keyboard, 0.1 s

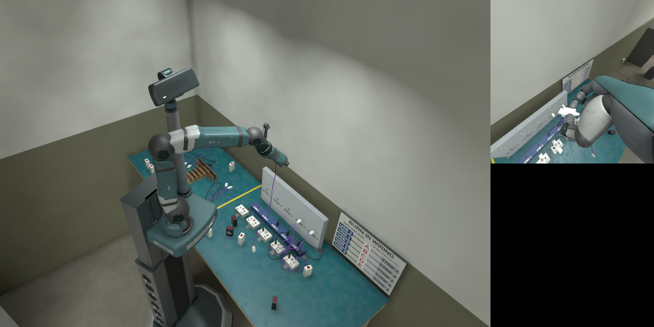R 156 994 1185, 4 82 57, 84 27 -46, 4, tips 18 33 107, 20 59 109, 6 45 63. Base. Camera 1617, 1 65 76, 100 -1 0

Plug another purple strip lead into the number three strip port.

> r4 w1 x4
